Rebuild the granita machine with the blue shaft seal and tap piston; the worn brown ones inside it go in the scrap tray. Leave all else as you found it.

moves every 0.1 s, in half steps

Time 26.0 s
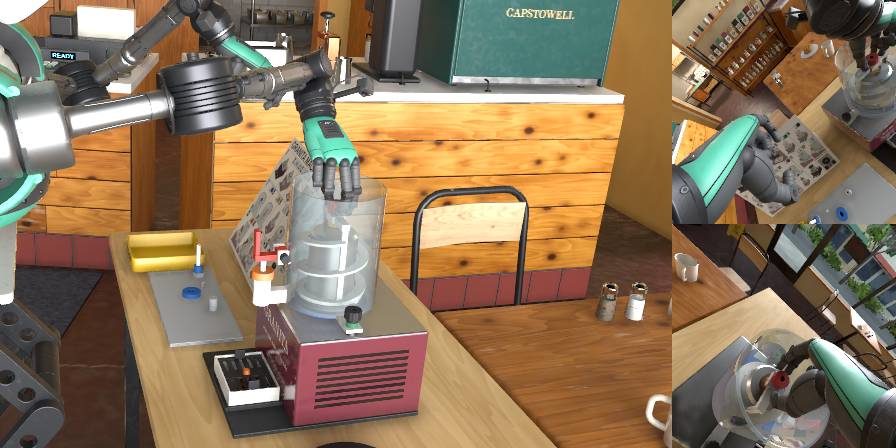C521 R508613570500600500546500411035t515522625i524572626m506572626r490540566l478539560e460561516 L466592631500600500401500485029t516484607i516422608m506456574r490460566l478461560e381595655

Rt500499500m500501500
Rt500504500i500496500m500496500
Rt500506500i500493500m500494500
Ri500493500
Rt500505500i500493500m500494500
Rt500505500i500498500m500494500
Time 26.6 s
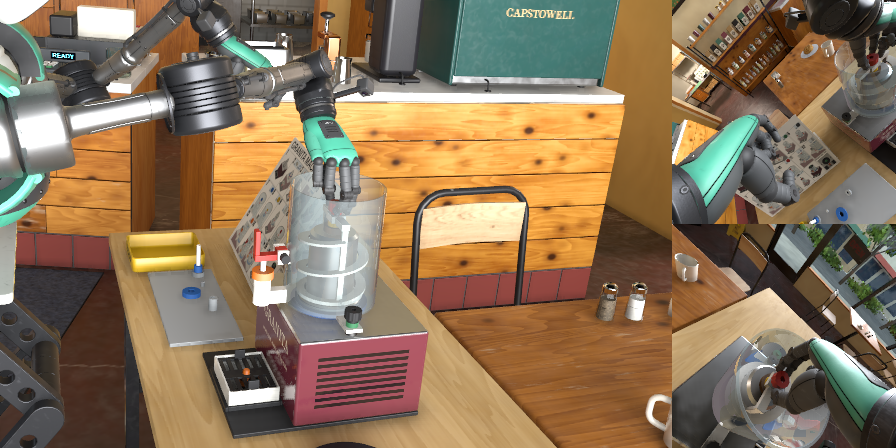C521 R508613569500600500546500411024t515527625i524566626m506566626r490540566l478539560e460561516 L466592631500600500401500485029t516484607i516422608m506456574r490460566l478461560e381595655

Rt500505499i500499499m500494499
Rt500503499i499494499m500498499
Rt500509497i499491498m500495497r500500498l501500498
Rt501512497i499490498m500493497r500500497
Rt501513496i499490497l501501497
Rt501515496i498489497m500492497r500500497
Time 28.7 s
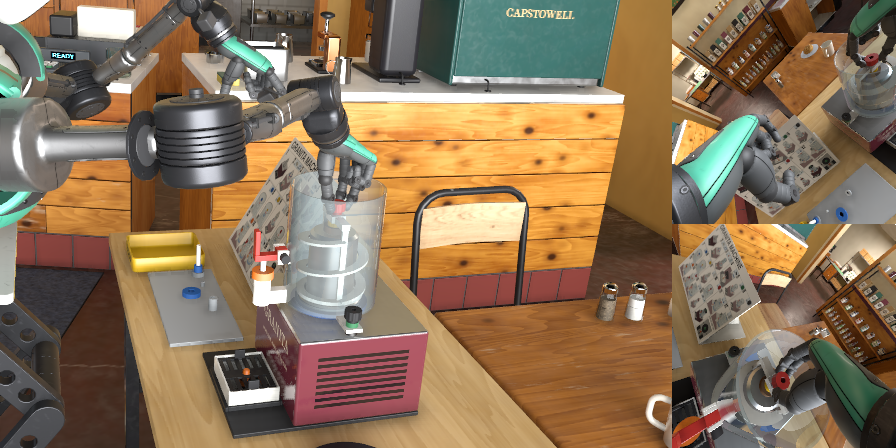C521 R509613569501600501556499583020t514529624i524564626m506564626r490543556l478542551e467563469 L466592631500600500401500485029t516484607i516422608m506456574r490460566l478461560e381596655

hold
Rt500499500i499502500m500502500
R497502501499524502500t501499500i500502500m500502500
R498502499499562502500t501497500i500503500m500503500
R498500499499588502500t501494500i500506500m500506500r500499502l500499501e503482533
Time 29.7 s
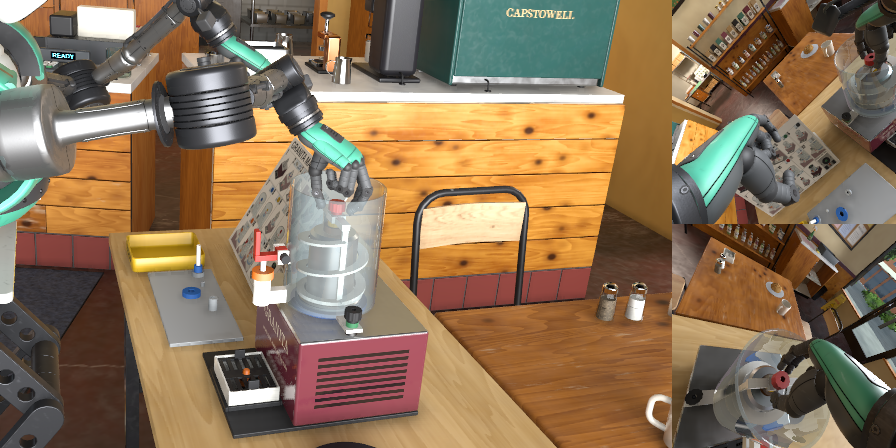C521 R508613569500600502598501481034t515522624i523571625m507573625r490541563l478539556e467558489 L466592631500600500401500485029t516484607i516422608m506456574r490460566l478461560e381595655

R500498500498614499500m500499500r500500502l501500502
R498498499497614501500r500500502
R498498499497600501500t500504500i500497500m500497500l500500502e466516602
R498500499498560499500t500505500i500496500m500495500
Ri500496500m500495500l500500501
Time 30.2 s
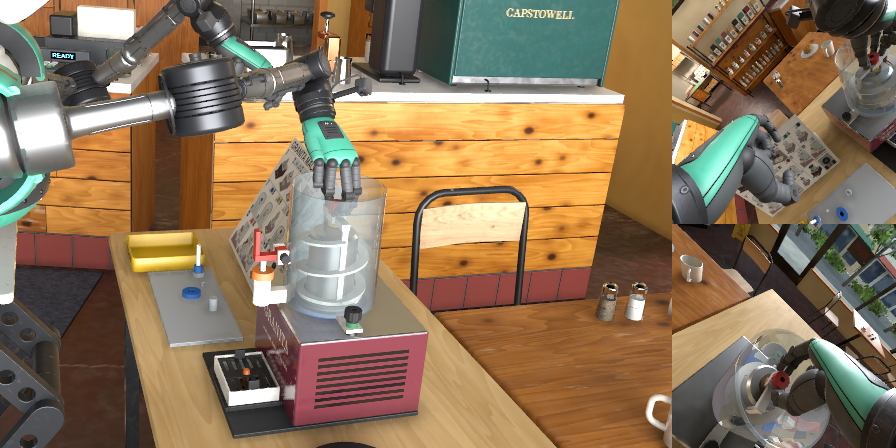C521 R508613569500600501547501412027t515526624i523568625m506568625r490541565l478539559e461561514 L466592631500600500401500485029t516484607i516422608m506456574r490460566l478461560e381596655

R499498497500504500500t500504500i500496500m500495500
R499498497500502500500t500504500i500496500m500495500
Rt500499500i500496500m500495500
R499500502498488499500i500501500m500495500
R499500502498446499500t501505498i500498499m500499499
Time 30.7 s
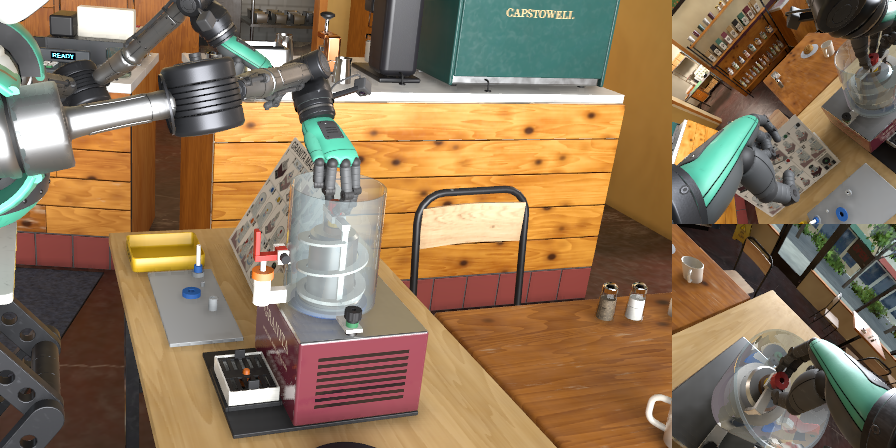C521 R509613569500600500549500413023t515526625i524566626m506563626r490541566l478539559e461561514 L466592631500600500401500485029t516484607i516422608m506456574r490460566l478461560e381595655

R500500500500406500500t501512498i499495499m500496498r500500498l501500498
R500500500501390503500t501517496i499492498m500493497r500500497
R500500500499388502500t501517496i499491498m500491497l501500497
R500500500500388500500t501516495r500500497
R497500501502388501500t501516495r500500497l500500498
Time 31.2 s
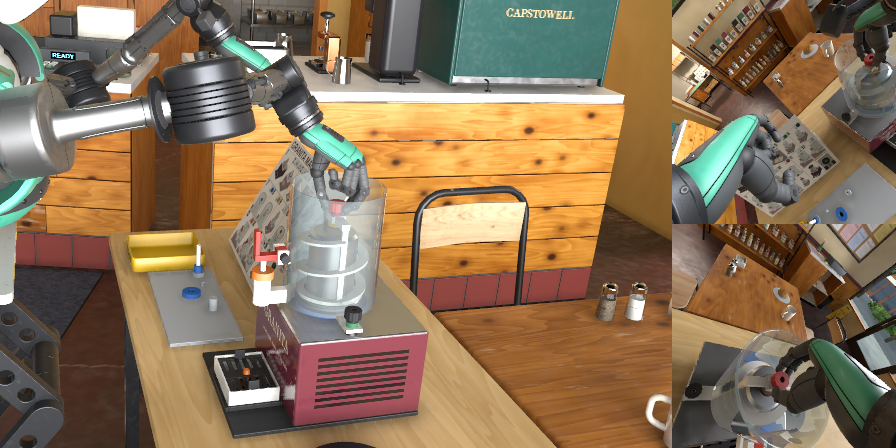C521 R509613569500600500600500490019t515530624i524565625m506563625r490541562l479539556e467556488 L466592631500600500401500485029t516484607i516422608m506456574r490460566l478461560e381596655

R497502501501388503500l500500498
R496502502500390500500r500500497l500500498
R496502502500398500500
R496502502502406501500t501513496i498492498m500492497l500500498
R496502502502436501500t501505499i499497499m500497499r500501500l501500500
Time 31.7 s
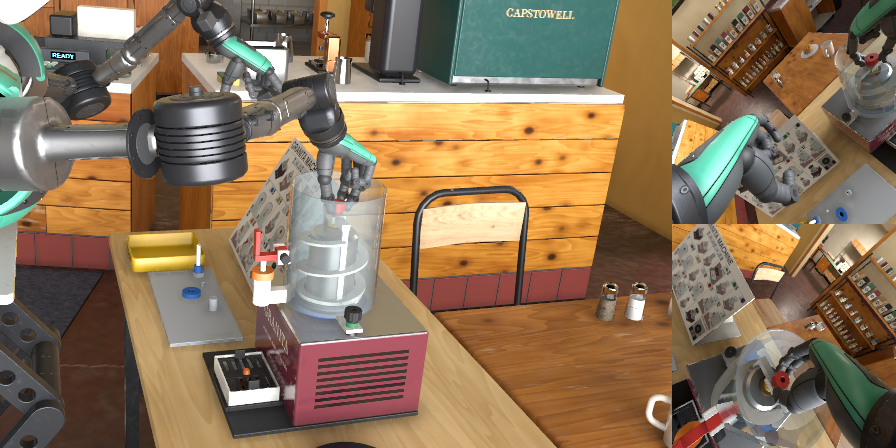C521 R509613569501600500564499577019t514530624i524565626m506564626r490540559l479539554e467562469 L466592631500600500401500485029t516484607i516422608m506456574r490460566l478461560e381596655

R496502502501472503500t501500500i500501500m500501500r500500501l500500501
Rt501499500
Rt501499500i500502500m500502500
Rt501498500i500502500m500502500
R497500501t500496500i500505500m500504500r500500501
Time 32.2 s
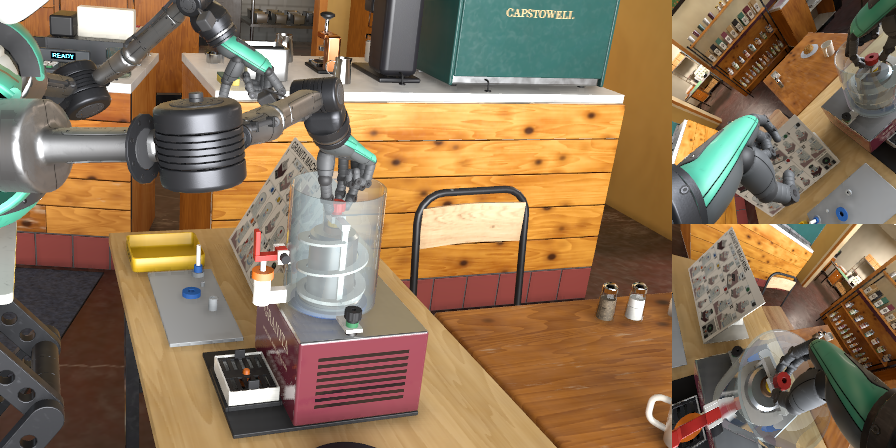C521 R509613569500600501554499584024t515528624i524567626m506567626r490540560l478539554e467564469 L466592631500600500401500485029t516484607i516422608m506456574r490460566l478461560e381596655

Rt500495500m500506499r500500502l500500502
Rm500504499r500500504l500500503
R500500500500504500500r500500504
R500500500500532500500
R500500500500568500500m500499500r500500502l501500502
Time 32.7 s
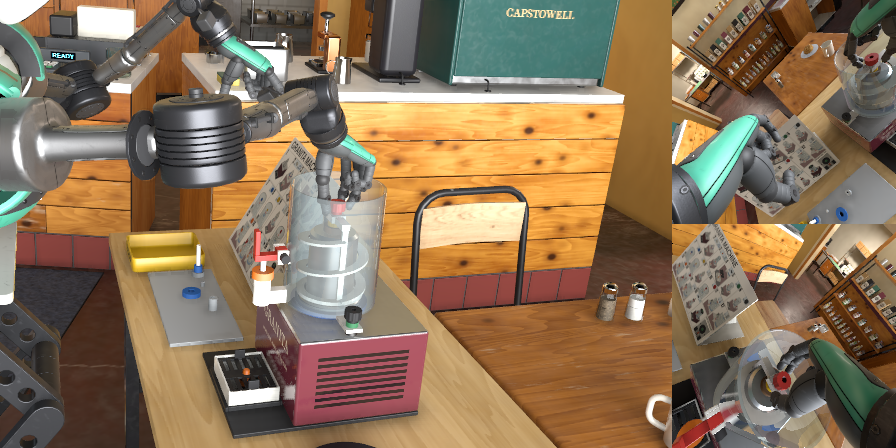C521 R509613569499600500567500574034t515523624i524571626m506572625r490540564l478539557e467563469 L466592631500600500401500485029t516484607i516422608m506456574r490460566l478461560e381596655

R498498499500590500500
R499498502498602499500
R502498501499610497500l500500501
R502498501499614497500r500500501
R502498501498614499500
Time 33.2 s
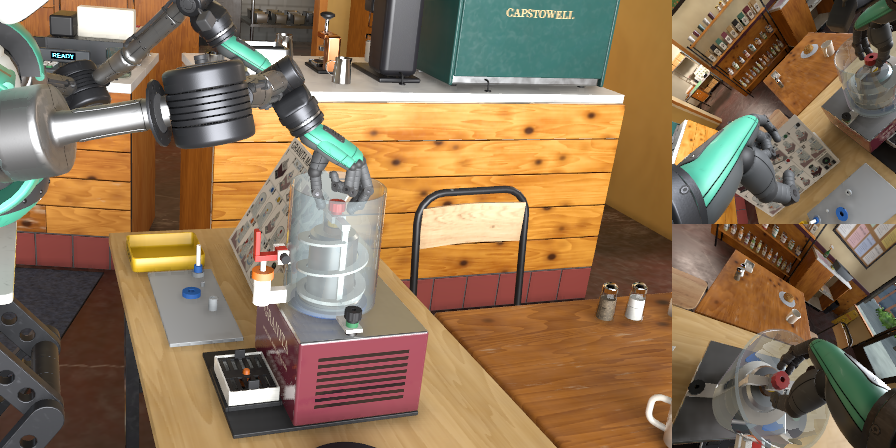C521 R509613569500600501600500497033t515523624i524571626m506571625r490540566l479539559e467557485 L466592631500600500401500485029t516484607i516422608m506456574r490460566l478461560e381595655

R500500500498612499500
R497500501498612499500
R497498501500612500500
R497498501499592502500t500505500i500494500m500496500
R497500501499548502500
